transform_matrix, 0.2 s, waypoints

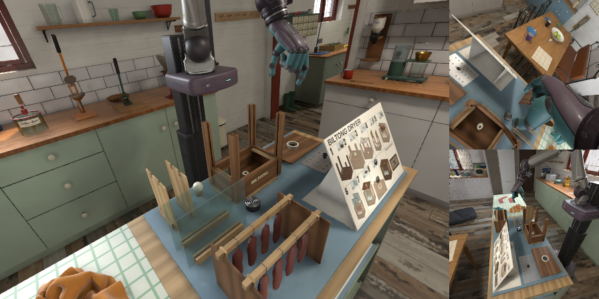R 582 -64 452, -23 -2 -97, 96 18 -23, 45, tips 15 6 125, 15 88 126, 6 44 74, -10 40 66, -21 39 59. Base. Camera 956 -596 597, -68 53 -51, 65 76 -8
matrix: -0.178 0.957 -0.229 0.582 0.984 0.179 -0.016 -0.064 0.026 -0.228 -0.973 0.452; gripper: 0.045; thumb: 0.015 0.006 0.125; index: 0.015 0.088 0.126; middle: 0.006 0.044 0.074; ring: -0.010 0.040 0.066; little: -0.021 0.039 0.059
base: 0.000 0.000 0.000

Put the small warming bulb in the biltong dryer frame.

matrix: -0.370 0.901 -0.225 0.530 0.929 0.364 -0.069 -0.107 0.020 -0.235 -0.972 0.418; gripper: 0.046; thumb: 0.015 0.006 0.124; index: 0.015 0.089 0.126
